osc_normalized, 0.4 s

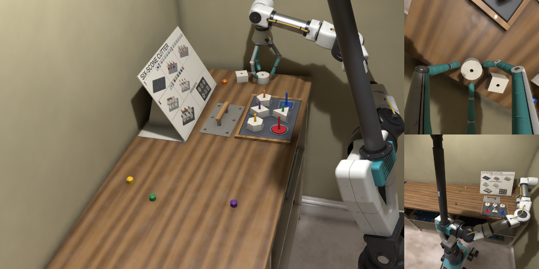R 705 -533 41, 0 0 -100, 95 32 0, 67, tips 0 -40 199, 35 20 199, -34 19 199. Base. Camera -120 1110 1074, 47 -66 -59, -84 -53 -7

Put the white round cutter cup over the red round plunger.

[0.001, 0.001, -0.077, 0.000, 0.000, 0.000, 0.24, 0.000, 0.000, 0.000, 0.000, 0.000, 0.000, 0.000, 0.000, 0.000, 0.000, 0.000, 0.000]
